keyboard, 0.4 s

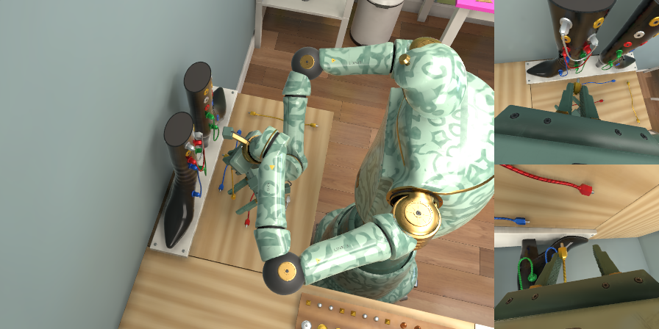R -11 1350 612, -76 57 -30, 37 0 -93, 60. L -28 1140 646, -48 82 31, 55 0 84, 14. Base. Camera 1459, 1 88 48, 100 -2 0

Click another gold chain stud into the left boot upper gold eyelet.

R> x40 L> x13
